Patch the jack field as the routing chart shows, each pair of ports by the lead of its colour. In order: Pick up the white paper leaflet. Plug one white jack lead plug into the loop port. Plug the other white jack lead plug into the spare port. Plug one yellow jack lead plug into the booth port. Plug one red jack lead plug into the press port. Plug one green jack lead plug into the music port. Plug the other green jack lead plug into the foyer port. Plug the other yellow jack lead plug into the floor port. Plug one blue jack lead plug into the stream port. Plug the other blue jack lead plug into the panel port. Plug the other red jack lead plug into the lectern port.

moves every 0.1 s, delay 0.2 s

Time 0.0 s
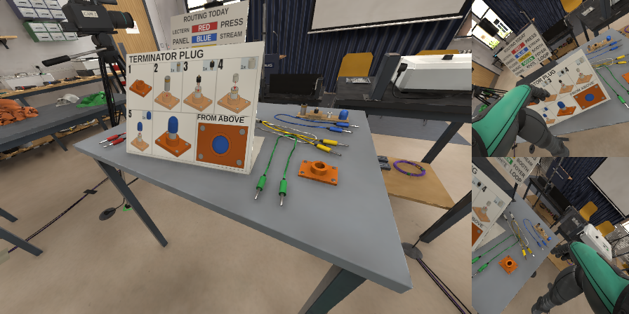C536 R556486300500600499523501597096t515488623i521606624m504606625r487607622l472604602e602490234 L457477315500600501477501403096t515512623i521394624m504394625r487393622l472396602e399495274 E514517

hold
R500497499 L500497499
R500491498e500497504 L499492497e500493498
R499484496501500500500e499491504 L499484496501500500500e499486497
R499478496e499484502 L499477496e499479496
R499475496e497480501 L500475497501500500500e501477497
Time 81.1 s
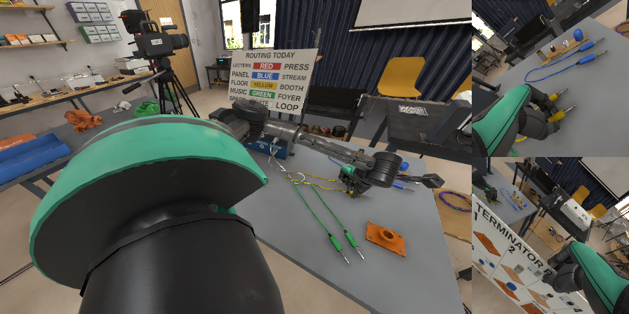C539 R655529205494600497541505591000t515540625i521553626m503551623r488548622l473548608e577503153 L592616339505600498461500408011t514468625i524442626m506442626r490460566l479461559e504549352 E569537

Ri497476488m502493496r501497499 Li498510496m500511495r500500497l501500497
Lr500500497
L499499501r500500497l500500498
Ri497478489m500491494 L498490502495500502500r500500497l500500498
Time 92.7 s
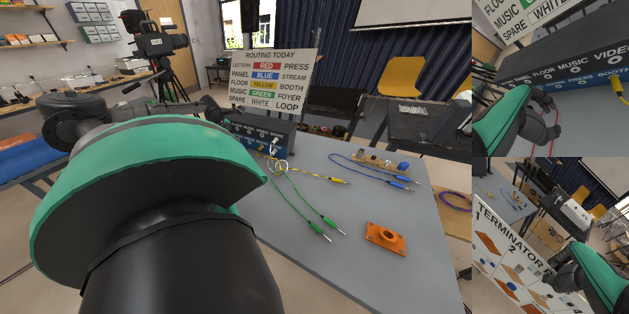C539 R655529204494600497541505591000t516540624i521553626m505551623r487547622l473549608e577503153 L481600407502600492473493404031t515476624i524431626m506431625r490460566l478461559e419528325 E569537

L479499497501538498500
L478500493500539498500
L477501489500542498500
L477501486501544498500
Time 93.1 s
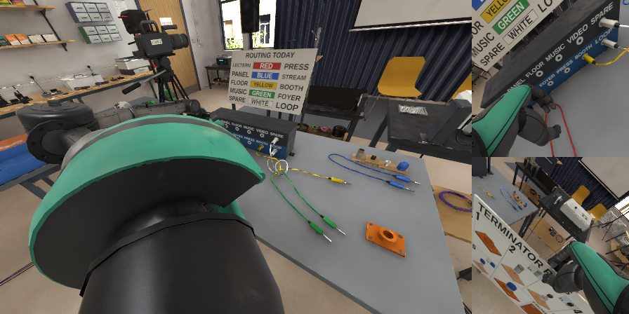C539 R655529204494600497541505591000t516540624i521553626m505551623r487547622l473549608e577503153 L471600406500600494428496431031t515476624i524431626m506431625r490460566l478461559e415535320 E569537

L478500483501546498500
L478500481500546499500
L478500478500546499500
L477501475499546499500
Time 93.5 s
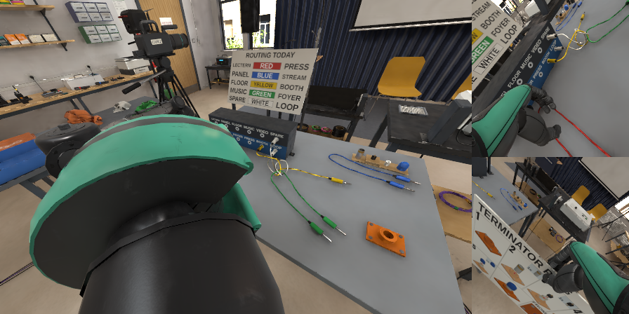C539 R655529204494600497541505591000t516540624i521553626m505551623r487547622l473549608e577503153 L462600400499600497401498485031t515476624i524431626m506431625r490460566l478461559e416543322 E569537

L478501474499543499500
L478501474499539500500
L478501474499534500500
Rt499532484m500493497r502494497 L478503474498529501500
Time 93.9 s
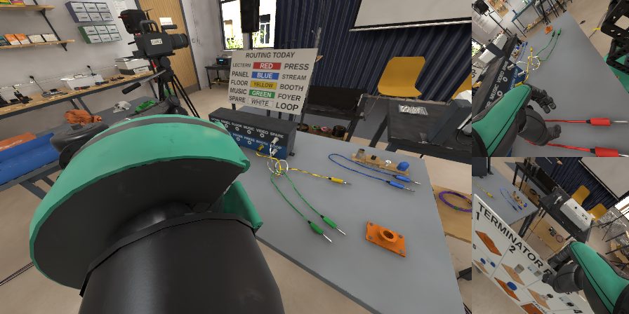C539 R655529204494600497541505591000t516540624i521553626m505551623r487547622l473549608e577503153 L454601390499600498410500543031t515476624i524431626m506431625r490460566l478461559e418544324 E569537

L482506479498521501500e498490498
L486510485499513501500e498490499
L492509492499506501500
hold
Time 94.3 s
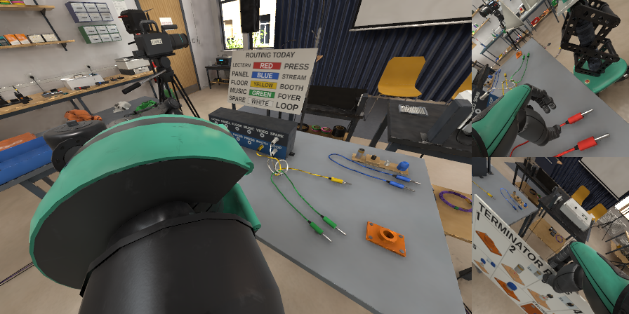C539 R655528204494600497541505591000t516540625i521553626m505551623r488547622l473549608e577503153 L446603381498600498427500569031t515476624i524431626m506431625r490460566l478461559e417541323 E569537

L499501499
hold
hold
L497506499t500497500i500503500m500503500
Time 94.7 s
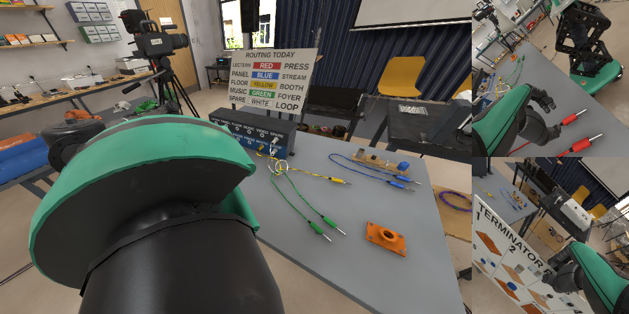C539 R655529204494600497541505591000t515540625i521553626m505551623r488547622l473549608e577503153 L446605380498600498429500570031t515476624i524431626m506431625r490460566l478461559e417541322 E569537

L495513497500499500500t500495499i500503499m500502499
L494519496t500498500i500502500m500501500
L495521497500499500500t500495499i500503499m500502499
L496520498500499500500t501489498i499506499m500505499r500500498l501499498
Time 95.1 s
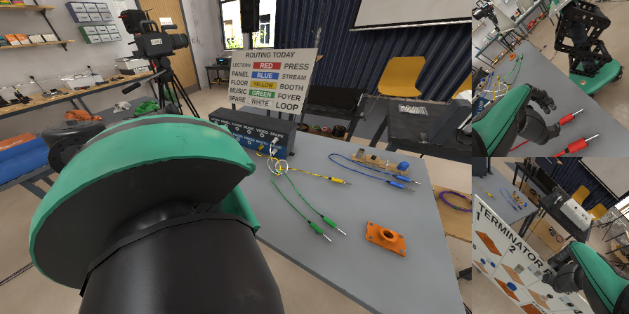C539 R655529204494600497541505591000t515540625i521553626m505551623r488547622l473549608e577503153 L444609380497600497428500569025t515473624i524433625m506433625r490460566l478461559e416542322 E569537

L498517499t500499500i500501500m500501500r500500501l501500500
L499512499t499504501i500497501m500499501r500500501
L500508500m500497501
L500504500l500500501
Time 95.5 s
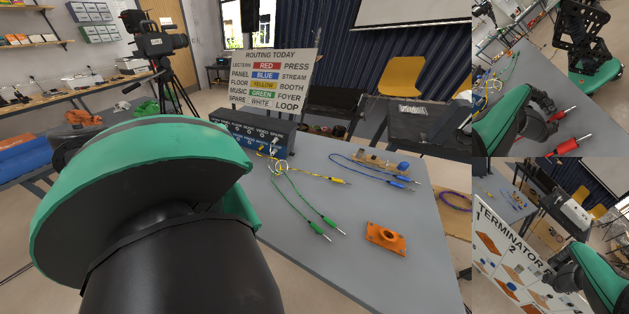C539 R655529204494600497541505591000t515540625i521553626m505551623r488547622l473549608e577503153 L443616379497600497427500569019t515469624i524435625m506435625r490460566l479461559e417544322 E569537

L500502500
Lt500502501m500499501
hold
Lt500503500
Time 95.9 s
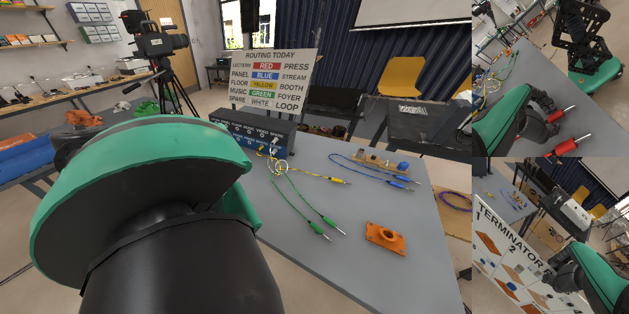C539 R655529204494600497541505591000t515540625i521553626m505551623r488547622l473549608e577503153 L443617379497600498427500569023t515472624i524434625m506434625r490460566l479461560e417545323 E569537

L499502500t500495500i500505500m500504501
L499501500
L498500500t500495500i500506500m500505500
Lt500495500i500506500m500506500
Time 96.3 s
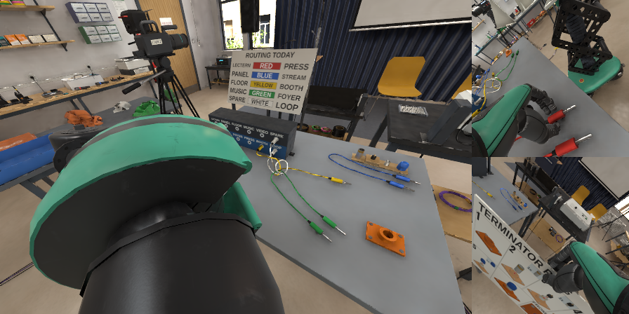C539 R655529204494600497541505591000t515540625i521553626m505551623r488547622l473549608e577503153 L443617379498600498427500569018t515469624i524437626m506436626r490460566l479461560e417545323 E569537

L498501500t500496500i500506500m500505500
Lt500499500i500502500m500501500
Lt500492497i499504498m500503498r500500499l500500499
Lt501484494i498507497m499506497r500500497l500500497
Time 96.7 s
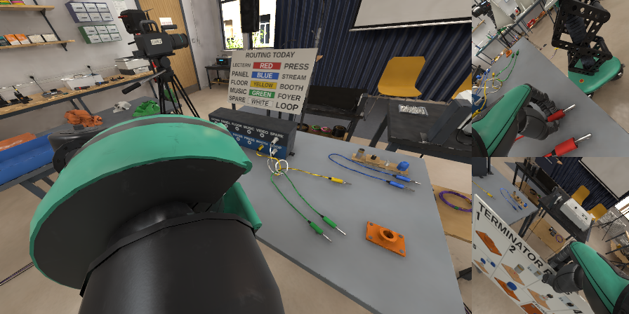C539 R655529204494600497541505591000t515540625i521553626m505551623r488547622l473549608e577503153 L443616379498600497427500569012t515467625i524441626m506440626r490460566l479461560e417545322 E569537

Lt502479492i498509496m499508496l501500497
Lt502481493r500500497
Lt502481493i499510496m500509496r500500497l501499497
hold
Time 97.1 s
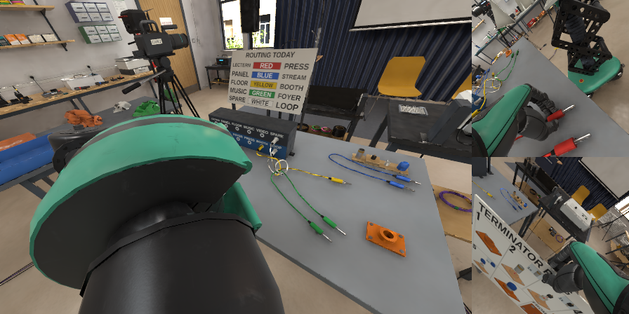C539 R655529204494600497541505591000t515540625i521553626m505551623r488547622l473549608e577503153 L443617379497600497427500569010t515465624i523441625m506440625r490460563l479461557e417545322 E569537

Lr500500497l500500498
L500498500r500500497l500500498
L500488502500499500500
L501478507500496500500
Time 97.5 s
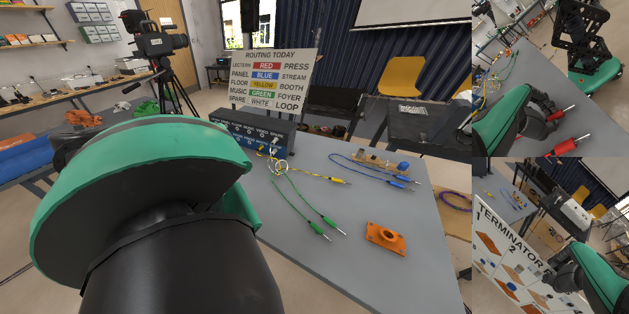C539 R655529204494600497541505591000t515540625i521553626m505551623r488547622l473549608e577503153 L443617379497600497427500569010t515465624i524441625m507441625r490460560l479460554e417544322 E569537

Rm500493496r501495497 L504476520500487500500t503481493r500499498l500499498
L508480533500476500500
L509486541500468500500
L509492541500464500500r499499499l500499499
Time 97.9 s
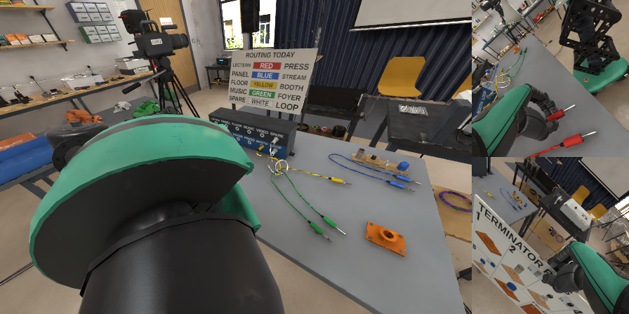C539 R655529204494600497541505591000t515540625i521553626m504550623r487547622l473549608e577503153 L445608386498600497417500555010t515465624i524441625m507441625r490459557l478459552e418543325 E569537

Rm501495497 L508496538500462500500
L507497535501461500500
L506497532501461500500r500498499
Rm500493496 L507498530501461500500
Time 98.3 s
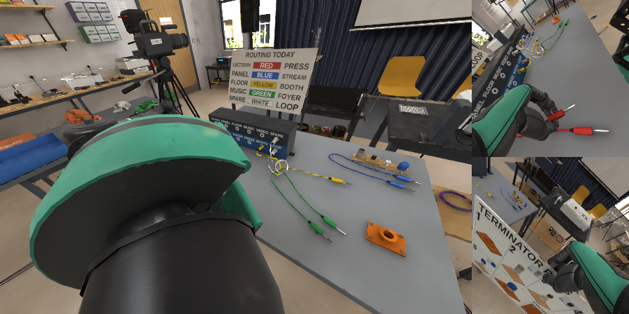C539 R655529204494600497541505591000t515540625i521553626m505551623r487547622l473549608e577503153 L448606401500600495400500507010t515465624i524441625m507441625r490458556l478458551e420544328 E569537

L508499528501461500500
L510498527501461500500
L513497524501461500500
L516497520501461501500
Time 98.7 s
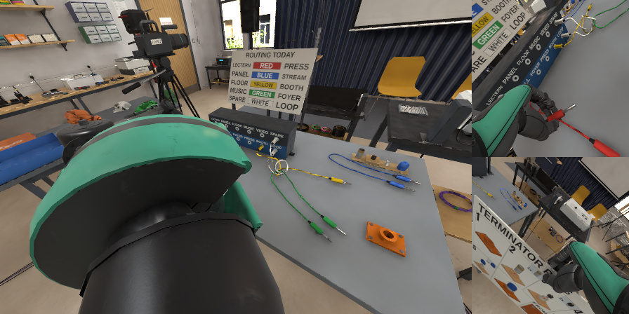C539 R655529204494600497541505591000t515540625i521553626m504551623r487547622l473549608e577503153 L452605413503600495411500454010t515466624i524441625m507441625r490457556l478458551e419543325 E569537

L519497514501461501500e499463498
L522497508502462501500
L521497501502468500500
L519497496502474500500
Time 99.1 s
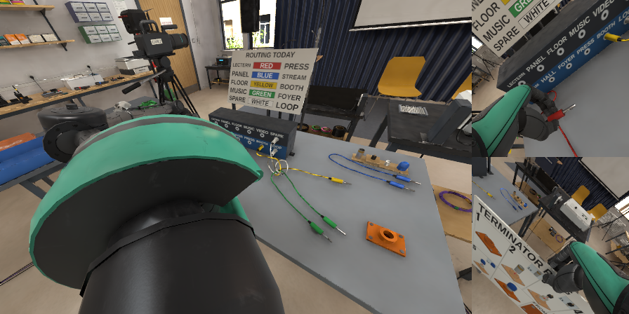C539 R655528204494600497541505591000t515540625i521553626m504551623r487547622l473549608e577503153 L459604420503600497447500415010t515466624i524441625m507441625r490457556l478458551e419529325 E569537

L516497494501477500500
L515499492500478499500e527458511
L515500490500478499500e516478506
L515499489500477499500e504495501
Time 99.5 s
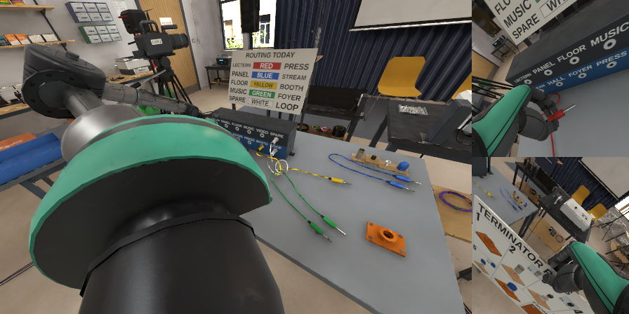C539 R655529204494600497541505591000t515540625i521553626m504551623r487547622l473549608e577503153 L466603417504600500478500402010t515465624i524441625m507441625r490457556l478458551e428510329 E569537

L514498490500476500500e502500502
L517498486500471500500e504502506
L521498481500465500500
L526498478501462500500
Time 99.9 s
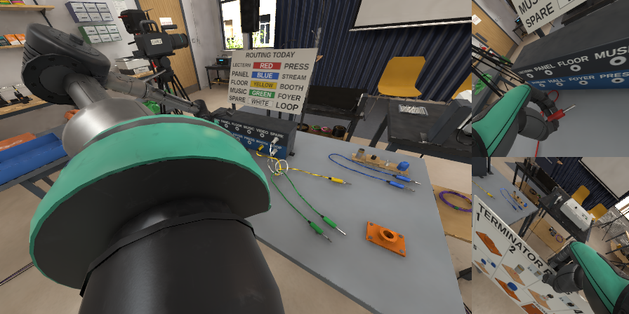C539 R655529204494600497541505591000t515540625i521553626m504551623r487547622l473549608e577503153 L473603412505600501513500401010t515465624i524441625m507441625r490457556l478458551e430508330 E569537

L527499476500462500500
L528501475500464500500
L528502476499468500500
L529506477499473500500
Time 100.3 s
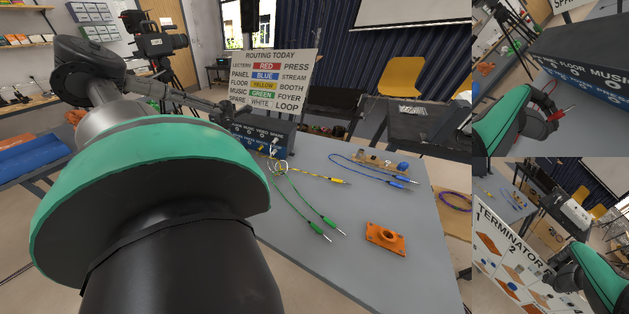C539 R655529204494600497541505591000t515540625i521553626m504551623r487547622l473549608e577503153 L483602403504600504560501420010t515466624i524441625m507441625r490457556l478458551e434513337 E569537

L527510480499479500500
L519515488499487500500
L510516497
L503512501
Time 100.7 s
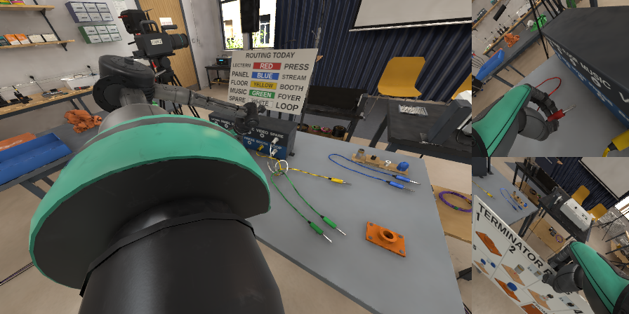C539 R655529204494600497541505591000t515540625i521553626m504551623r487547622l473549608e577503153 L493606396503600505581500442010t515466624i524441625m507441625r490457556l478458551e442521346 E569537

L501505501499500500500
hold
hold
hold
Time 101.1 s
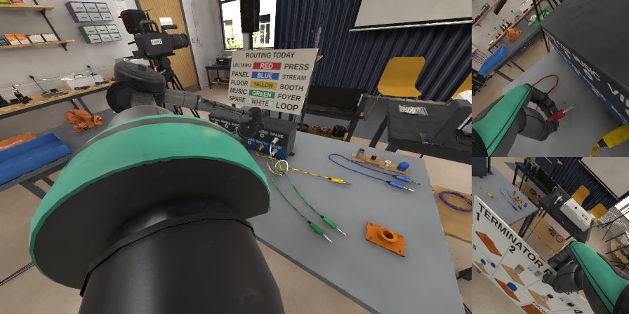C539 R655529204494600497541505591000t515540625i521553626m504551623r487547622l473549608e577503153 L495609396503600504582500443010t515466624i524441625m507441625r490457556l478458551e444523347 E569537

L502499503
L505500507t504480493
L508500512
L510501515
L509500515500499500500
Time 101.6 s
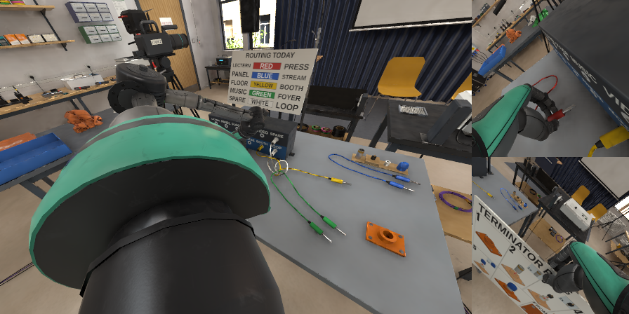C539 R655529204494600497541505591000t515540625i521553626m504551623r487547622l473549608e577503153 L496609398503600504582500443010t516465624i524441625m507441625r490457556l478458551e446525348 E569537

L508500513
L506500510
L505499508
L505499506
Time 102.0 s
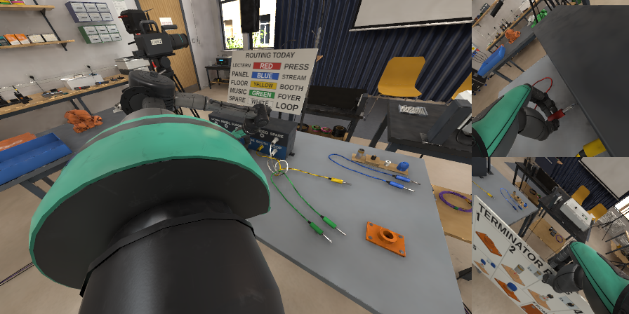C539 R655529204494600497541505591000t515540625i521553626m504551623r487547622l473549608e577503153 L500609404503600503582499443009t516465624i524441625m507441625r490457556l478458551e449529351 E569537

L504499506
hold
hold
L500500500
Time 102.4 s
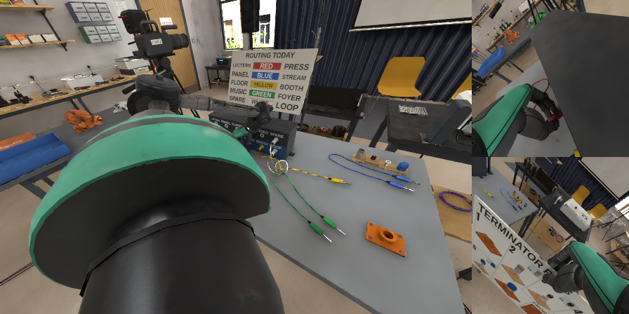C539 R655529204494600497541505591000t515540625i521553626m504551623r487547622l473549608e577503153 L502609406503600504582500443009t516465624i524441625m507441625r490457556l478458551e451531352 E569537

hold
hold
L501500502
L502500505500499500500
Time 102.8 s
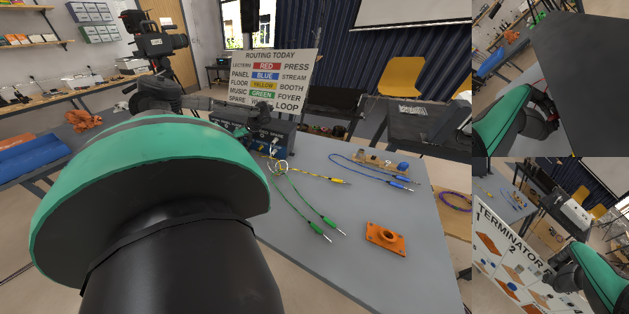C539 R655529204494600497541505591000t515540625i521553626m504551623r487547622l473549608e577503153 L502609406503600504582500443009t516465624i524441625m507441625r490457556l478458551e451531352 E569537

L503500506
L504499506500499500500
L505499506
L506499507501499499500
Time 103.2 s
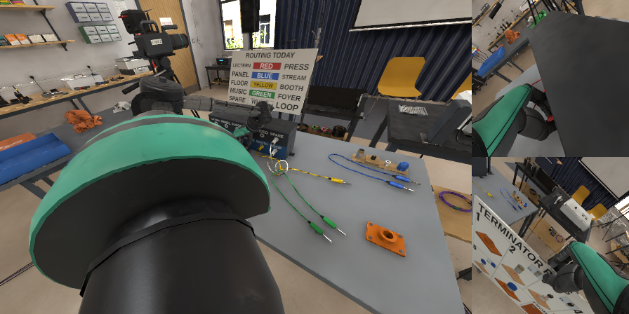C539 R655529205494600497541505591000t515540625i521553626m504551623r487547622l473549608e577503153 L503609408503600504583500444009t515465624i524441625m507441625r490457556l478458551e452532352 E569537

hold
L502500503
Rt499533483r501496498
L502500502500500500500
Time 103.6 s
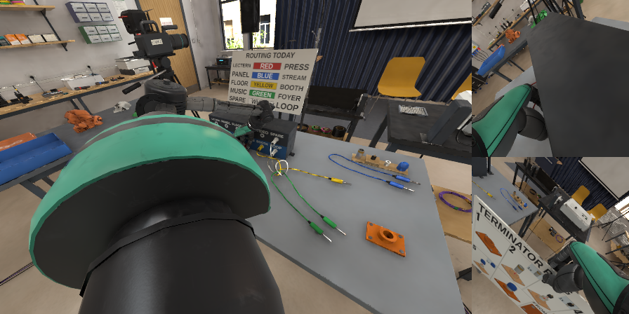C539 R655529205494600497541505591000t515540625i521553626m504551623r487547622l473549608e577503153 L504609409503600504584500445009t515465624i524441625m507441625r490457556l478458551e453533353 E569537

hold
hold
L500500500t503488496i499506498m500505498
L498500498t500498500i500501500m500501500
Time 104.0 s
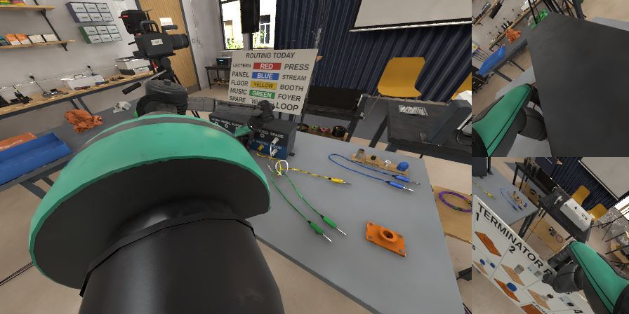C539 R655529205494600497541505591000t515540625i521553626m504551623r487547622l473549608e577503153 L504609409503600504584500445009t515465624i524441625m507441625r490457556l478458551e454534353 E569537

L496500494500499500500t500501500i500499500m500499500
L493500491500498500500t499501500i500498500m500498500
L491499487500496500500t499502500i500498500m500498500
L490498486500495500500i500498500m500497500
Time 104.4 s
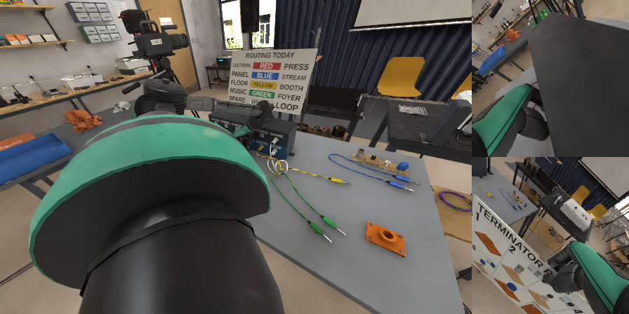C539 R655529204494600497541505591000t515540625i521553626m504551623r487547622l473549608e577503153 L503609408503600504584500446013t516467625i524440625m507439625r490457556l478458551e452532352 E569537

L492499489t500504500i500497500m500497500
L495500494500498500500r500501502l500501501
L498500497i500498500r500502504l500502504
L499500499m500499500r500503505l501502506
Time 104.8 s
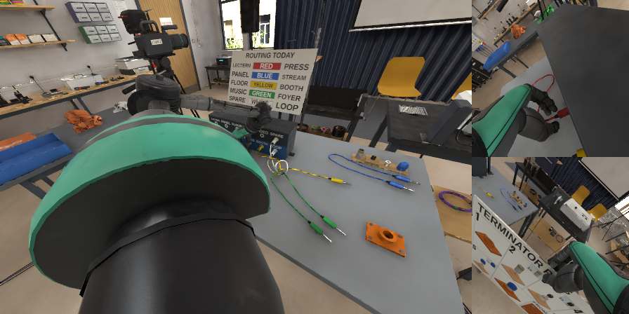C539 R655529205494600497541505591000t515540625i521553626m504551623r487547622l473549608e577503153 L500609403503600504587500450019t515470625i524437625m507436625r490457556l478458551e450530351 E569537

Li499499500r500501506l500500504
Ll501500502
Lr500499503l500500502
L500500500500497500500t500494500i500505500m500505500r500500503l501501503
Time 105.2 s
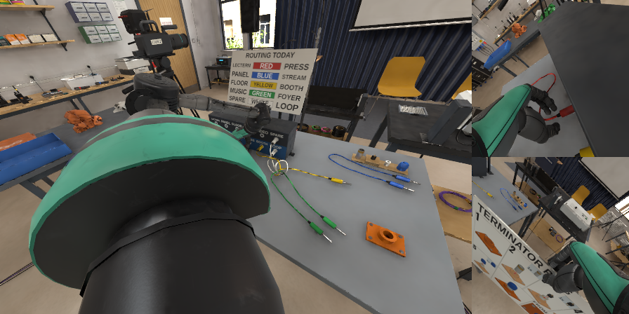C539 R655529205494600497541505591000t515540625i521553626m504551623r487547622l473549608e577503153 L499609403503600504587500451021t515471625i524435625m507435625r490460562l478460556e450529351 E569537

L500501500500492500500
L501501500500487500500i500505500m500505500
L501500501500486500500t500495500i500505500m499505500l500500501
L500499501500489500500t500495500i500505500m500505500
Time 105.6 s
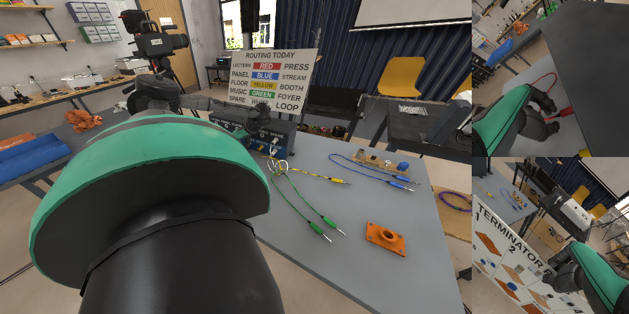C539 R655529204494600497541505591000t515540625i521553626m504551623r487547622l473549608e577503153 L499609403502600504590500457012t515467625i524439625m507439625r490459566l479461559e451531352 E569537

L500499501500494500500t500495500i500505500m500505500
L501500501t500495500i500506500m500506500
L502500502t500494500i500506500m500506500
L503500504t500493500m500507499
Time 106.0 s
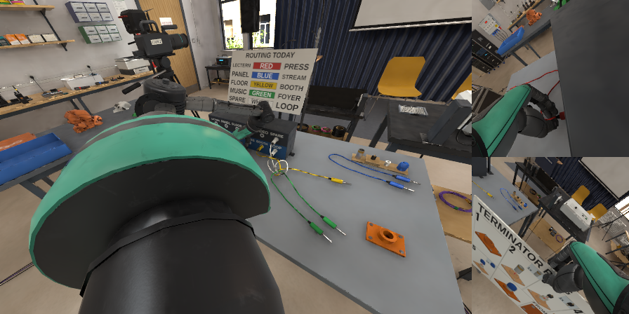C539 R655529204494600497541505591000t515540625i521553626m504551623r487547622l473549608e577503153 L500609403502600505595500469004t515463625i524445626m507443626r490459566l479461560e453533353 E569537

L505500506t500497499i499501499m500509498
L506501507t501491497i499507498m499507497
L507501509t503482494i498511496m498510495r500500498l500500498
L509501510t504475491i497513495m498512493r500500497l501500497
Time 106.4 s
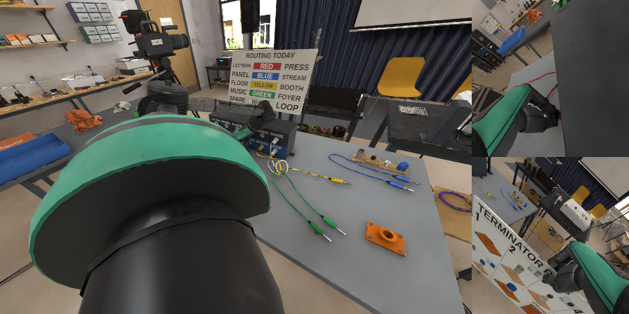C539 R655529205494600497541505591000t515540625i521553626m504551623r487547622l473549608e577503153 L501609404501600504595500470000t513462626i524447626m507447627r490459566l479461560e455535354 E569537

L510500512t505474490i495514494
L510501512r500500497l501499497
Lr500500497
Ll500500498
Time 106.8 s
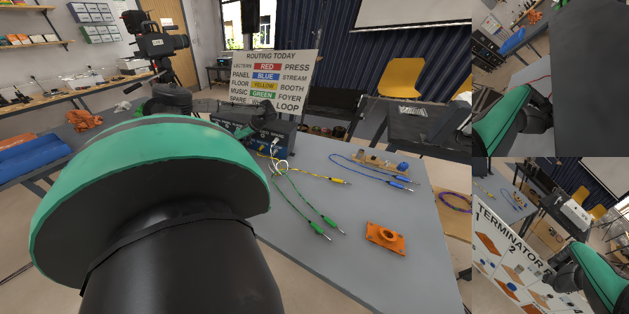C539 R655529205494600497541505591000t515540625i521553626m504551623r487547622l473549608e577503154 L503609407501600504595500470000t511460625i524446627m506448627r490459563l479461557e458537355 E569537

Lr500500497l500500498
Ll500500498
L503501503i497516494
L501500501t505486495i499509497m500505496r500500501l500500501
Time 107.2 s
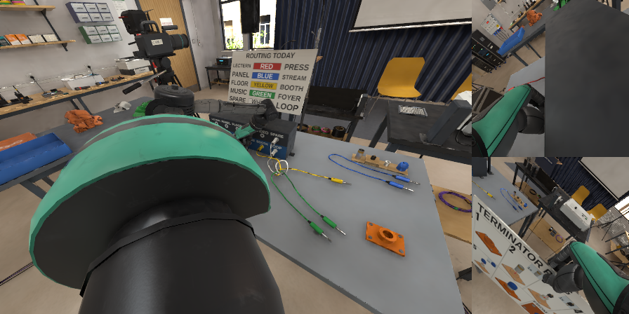C539 R655529205494600497541505591000t515540625i521553626m504551623r487547622l473549608e577503154 L503609407501600504595500470000t511459625i523446627m506448627r490460559l479460554e458537355 E569537

L499500498t504503498i500495499m501492498r500501503l500501504
L498500497t504515499i501487499m501484499r500500506l500501503
L498500498t503518500i501485499m500484499
L498499498i500488499m500489500r500499503l500500502
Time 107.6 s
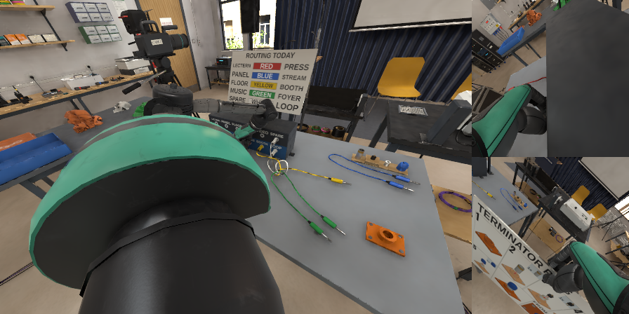C539 R655529205494600497541505591000t515540625i521553626m504551623r487547622l473549608e577503153 L502609406502600505595500470002t513460624i524444626m506443625r490460561l478461556e456536354 E569537

Lt500505500i499495499m500497500r500500502
Li499499500
Ll501500502
hold
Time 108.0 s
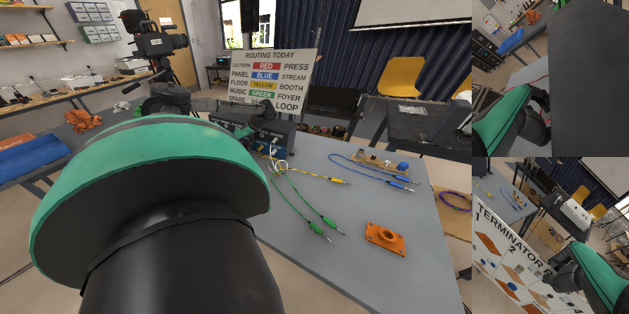C539 R655529204494600497541505591000t515540625i521553626m504551623r487547622l473549608e577503153 L502609405502600505595500469031t515476624i524430625m506430625r490460565l478461558e455535354 E569537

L499494499499500497500
L498483495498501492500
L502474485496504486500
L509471473494509483500e469476483
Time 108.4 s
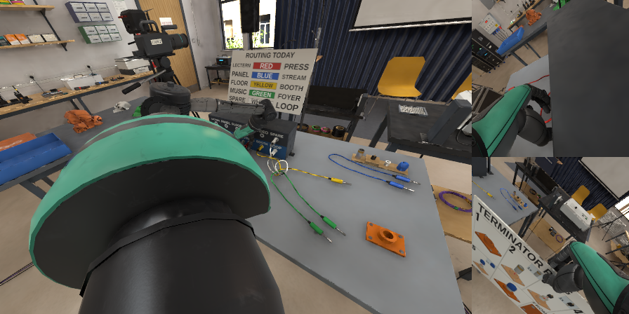C539 R655529204493600497541505591000t515540625i521553626m504551623r487547622l473549608e577503153 L501607405504600504595497469031t515476624i524430626m506431625r490460566l479461560e453532352 E569537

L518471462492515483500
L526472454492521485500
L531473450493526489500
L534474449495529493500
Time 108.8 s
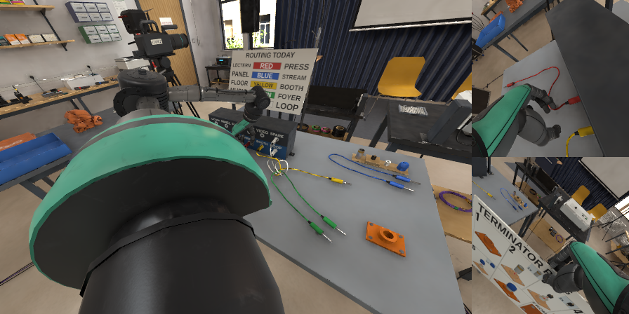C539 R655529204494600497541505591000t515540625i521553626m504551623r487547622l473549608e577503153 L507596393526596493586474457030t515476624i524430626m506431625r490460566l479461560e442524346 E569537

L535476448495532496500
L536478448495536497500
L537480447495539497500
L539483447495540497500
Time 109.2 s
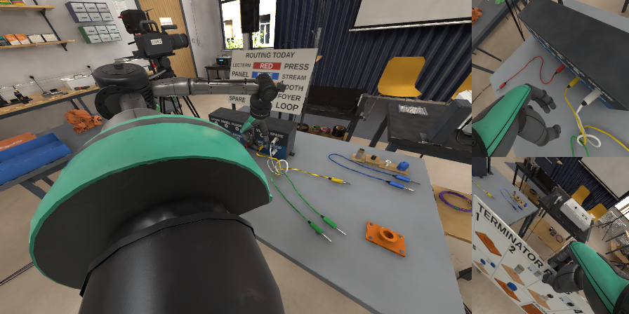C539 R655529204494600497541505591000t515540625i521553626m504551623r487547622l473549608e577503153 L520585372527593476559464428030t515476624i524430626m506431625r490460566l479461560e440523345 E569537

L539488446494541498500
L540494445493542499500
L540499444493542499500
L540504444493542500500
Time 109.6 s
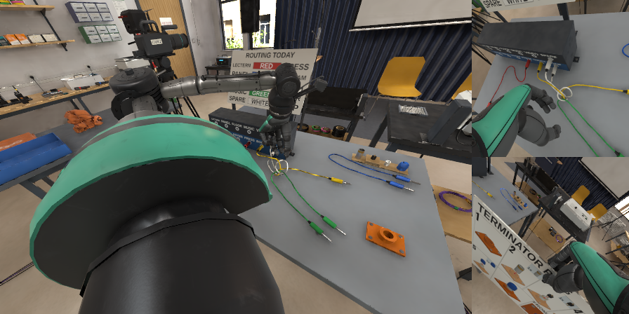C539 R655529204494600497541505591000t515540625i521553626m504551623r487547622l473549608e577503153 L535579349511590458511457410030t515476624i524430626m506431625r490460566l479461560e449529351 E569537

L540509444494542501500
L539514444494541502500e564536510
L538518445495538503500e568533502
L538521445496536503500e568530495
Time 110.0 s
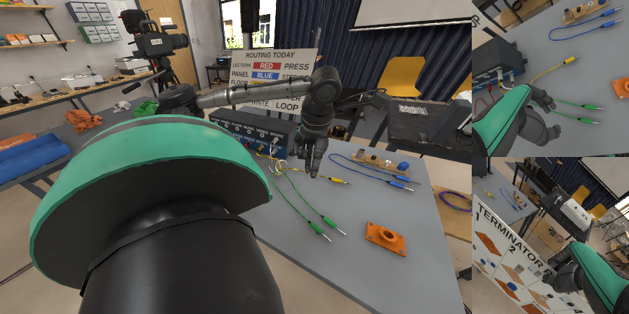C539 R655529204494600497541505591000t515540625i521553626m504551623r487547622l473549608e577503153 L550581326482586453461450423030t515476624i524430626m506431625r490460566l479461560e472543357 E569537

L537524445497534502500
L535525446499531500500
L533524448501526497500
L529522452503521493500
